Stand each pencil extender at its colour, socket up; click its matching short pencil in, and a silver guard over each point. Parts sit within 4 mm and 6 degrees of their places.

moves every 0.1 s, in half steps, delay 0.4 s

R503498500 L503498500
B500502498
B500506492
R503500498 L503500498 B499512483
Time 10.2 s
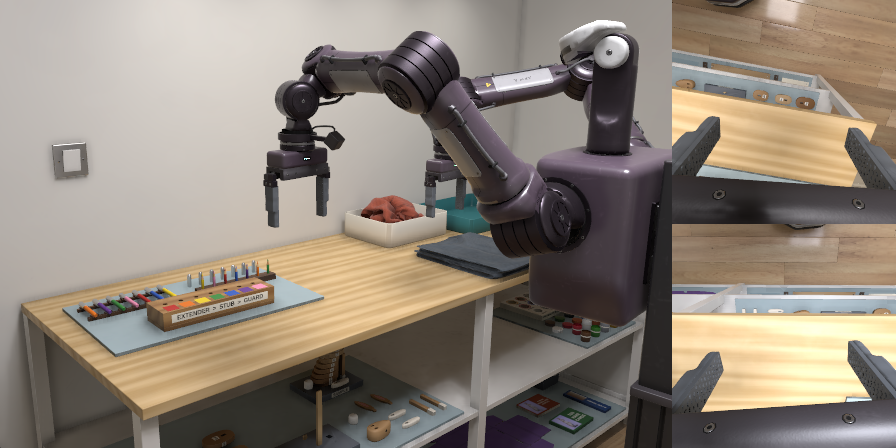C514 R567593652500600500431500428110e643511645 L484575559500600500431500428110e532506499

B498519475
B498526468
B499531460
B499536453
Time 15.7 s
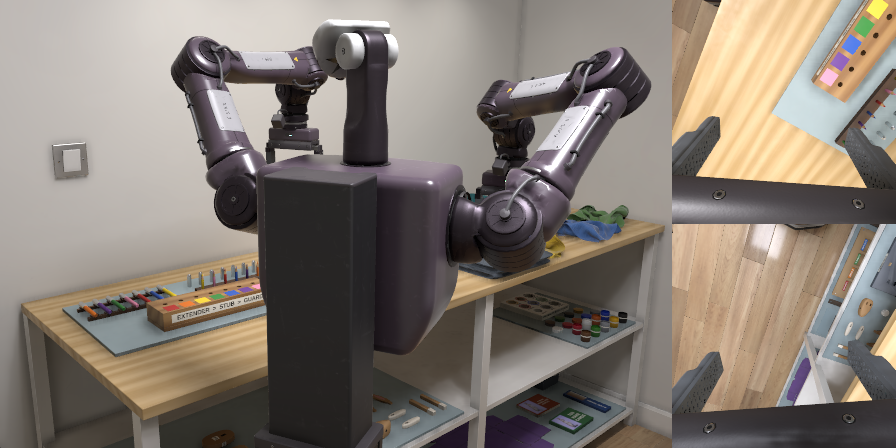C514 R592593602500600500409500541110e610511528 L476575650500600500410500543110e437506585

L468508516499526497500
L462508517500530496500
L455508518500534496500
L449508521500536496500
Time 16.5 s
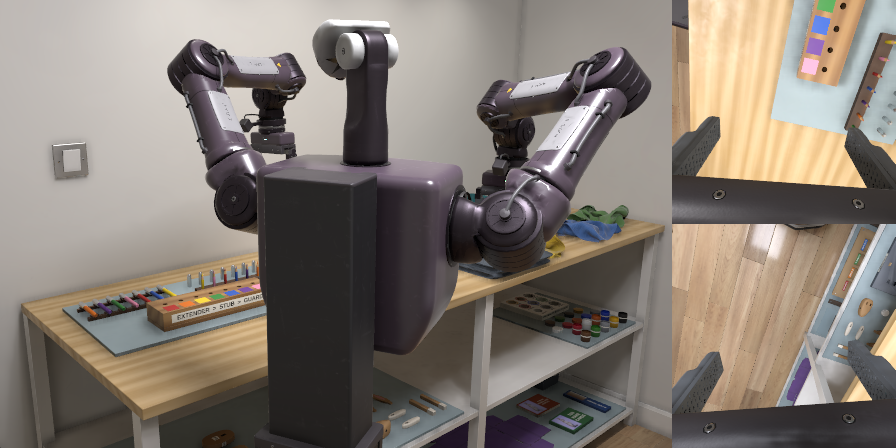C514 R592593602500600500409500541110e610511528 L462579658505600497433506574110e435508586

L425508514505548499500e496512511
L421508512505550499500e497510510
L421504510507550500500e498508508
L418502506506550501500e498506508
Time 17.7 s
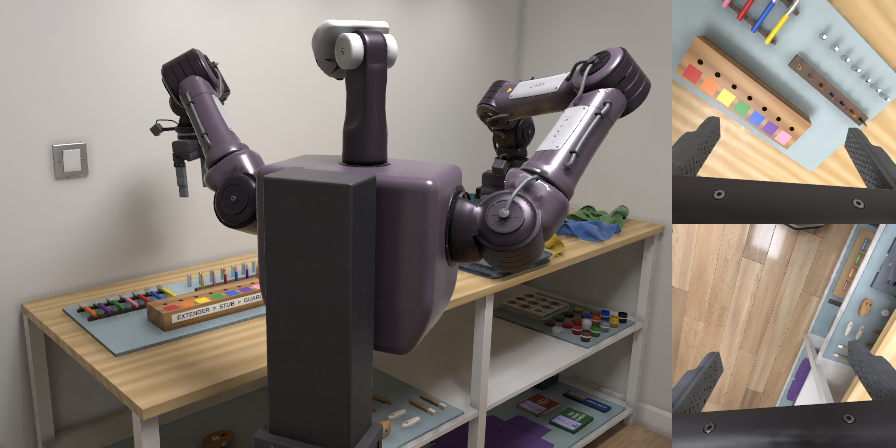C514 R592593602500600500409500541110e610511528 L411583666504600501536497593110e431512588

L451492488503532506500
L459490488501526505500
L466490487500522504500e500508512
L474492489500518504500e498510511
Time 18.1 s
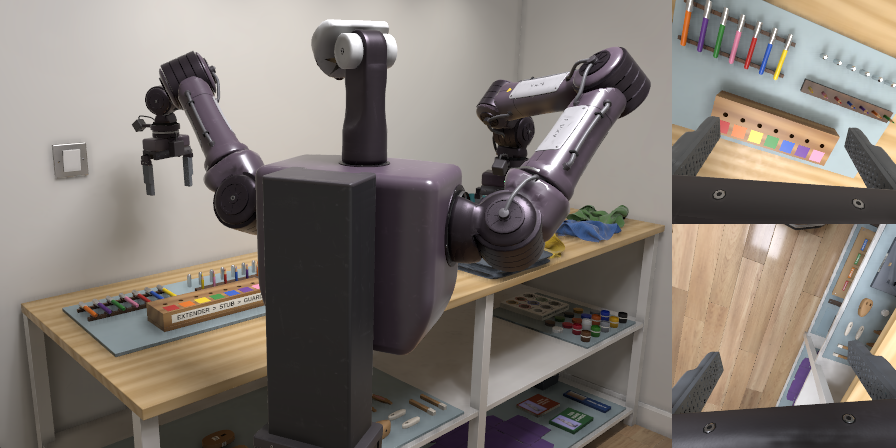C514 R592593602500600500409500541110e610511528 L396582664501600503563497578110e430513588

L481496493501512503500
L490496494501506503500
hold
hold
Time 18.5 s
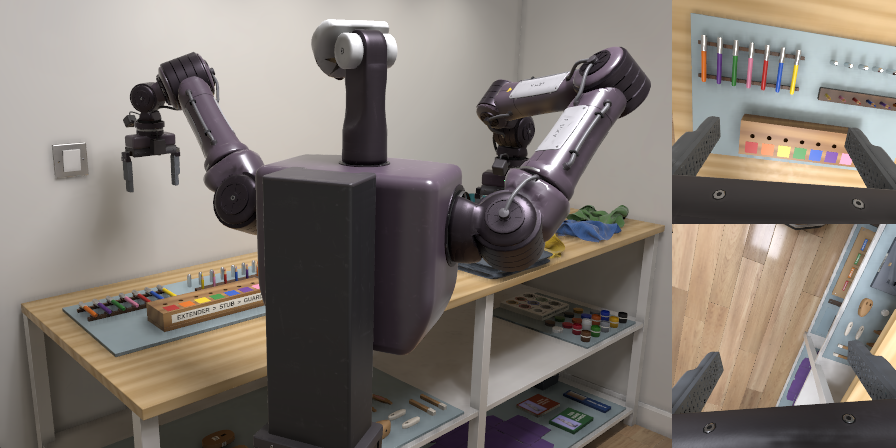C514 R592593602500600500409500541110e610511528 L388580662498600504576499565110e429513588

L502498497
hold
hold
hold
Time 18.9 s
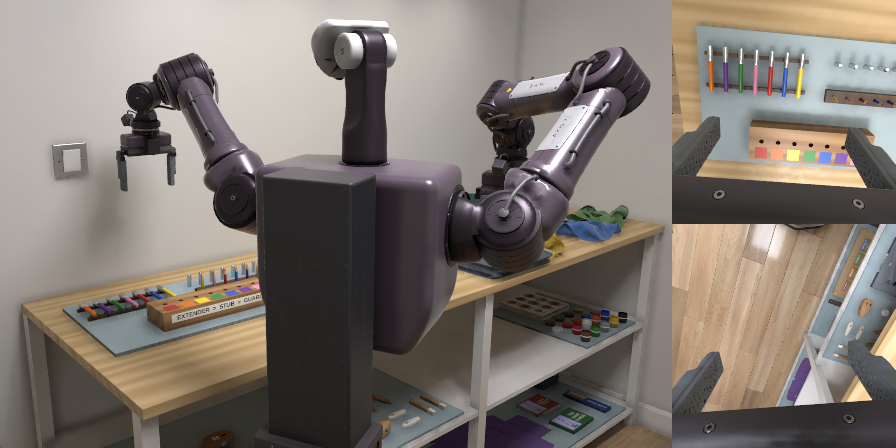C514 R592593602500600500409500541110e610511528 L387580662497600504577500563110e429513588

L501498494
L502496492
hold
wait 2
R502500497 L502500497
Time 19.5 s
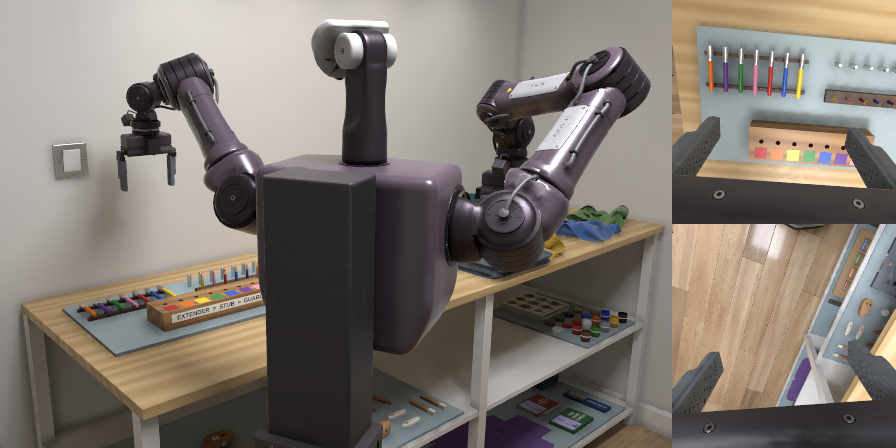C514 R592593602500600500409500541110e610511528 L387580662497600504577500563110e429513588

R502508497e497510505 L502506497e503512506
R502522497e497524505 L503520495e503526506
R500534496e497538505 L503534495e503540506
R499544497e499546506 L502544497e500548507
R501554498e502548508 L499552497e497550505
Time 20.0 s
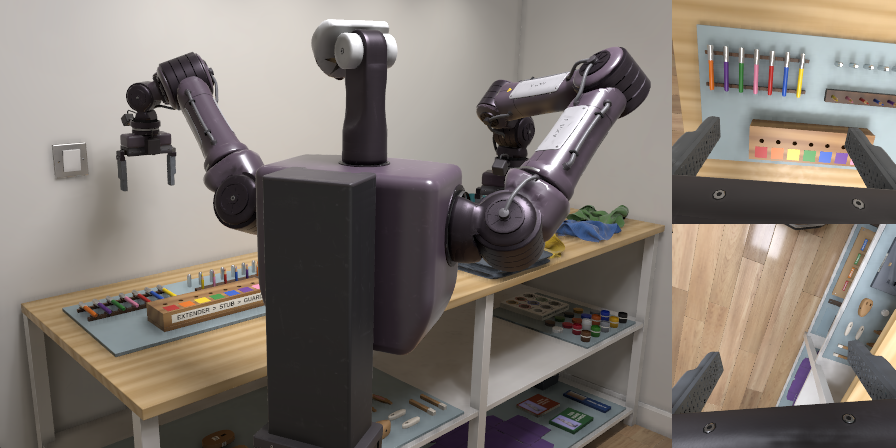C514 R592593602500600500409500541110e611512528 L387580662497600504577500563110e429514588

R501548498e500546507 L500548496e497546505
R502540497e497542505 L502538497e501544505
R502540497e497542505 L502536497e503542506
R500540496e497542505 L502536497e503542506
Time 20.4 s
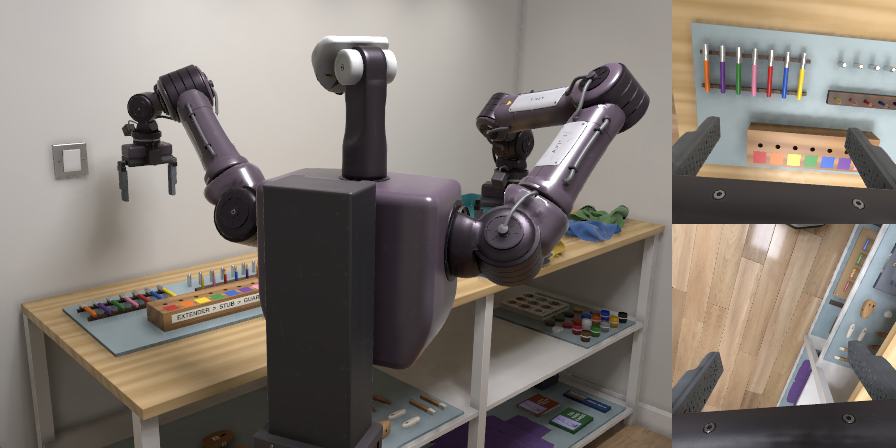C514 R592602602500600500409500541110e611521529 L387589661497600504577500563110e428523588

R499538497e497540505 L502536497e503544506
R501536498e497540505 L500536496e503544506
R502538497e497542505 L500538496e503544506
R500536496e495540504 L502534497e505544507
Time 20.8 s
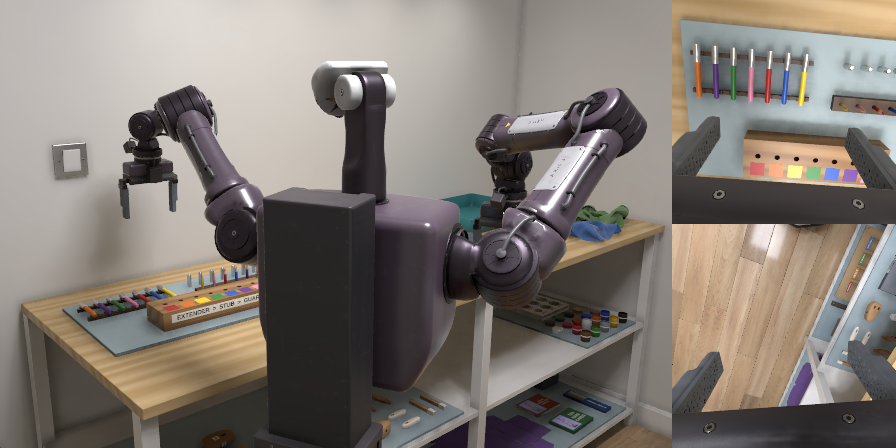C514 R592612602500600500409500541110e611531529 L387599661497600504577500563110e428532587

R502526497e492536502 L502524497e511542509
R501512498 L502512497
hold
hold
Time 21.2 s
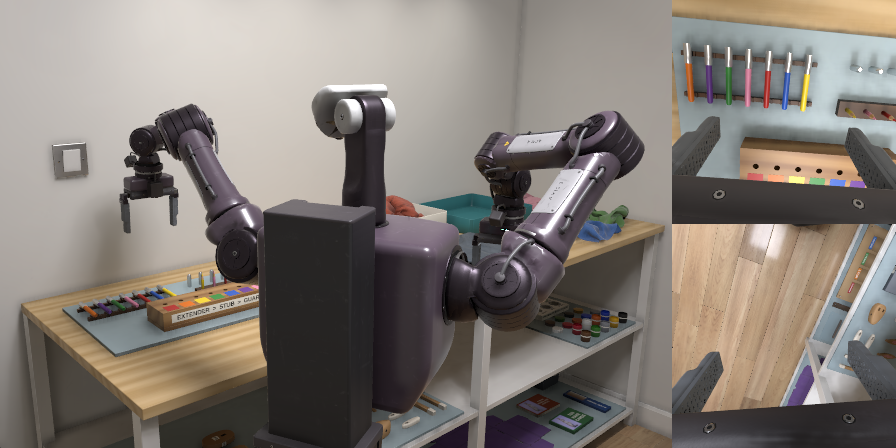C514 R592621602500600500409500541110e611539529 L387608661497600504577500563110e428541588

L500500496
hold
L501500498500500500460
L495508497500500500460
